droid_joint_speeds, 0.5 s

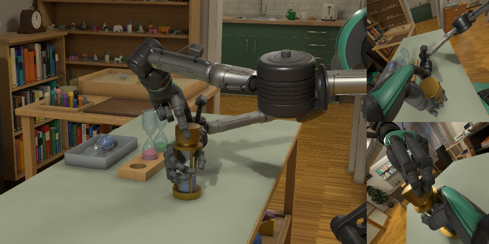R joints 33 49 -38 87 138 -54 -13, 486 -110 83, -39 89 -22, 91 41 4, 21, tips 16 29 122, 21 81 126, 6 49 126, -13 63 121, -27 75 109. L joints 94 -2 -81 46 119 -80 -39, 500 -141 162, -37 2 -93, 3 100 1, 50, tips 14 -14 124, 24 -79 126, 6 -80 125, -10 -43 56, -22 -41 51. Torso joints 213. Base. Camera 522 1044 477, -1 -97 -24, -100 1 1

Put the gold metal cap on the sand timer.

[-0.04, 0.01, 0.02, 0.04, 0.01, 0.07, -0.01, 0.94, 0.000, 0.000, 0.000, 0.000, 0.000, 0.000, 0.000, 0.000, 0.000, 0.000, 0.000, 0.000, 0.000, 0.000, 0.000, 0.01, 0.34, -0.10, 0.58, -0.09, 0.48, 0.64, 0.43, -0.002, 0.046, 0.006, 0.004, -0.028, 0.003, 0.001, -0.027, 0.005, 0.000, 0.000, 0.000, 0.000, 0.000, 0.000, 0.001, 0.000, 0.000, 0.000]
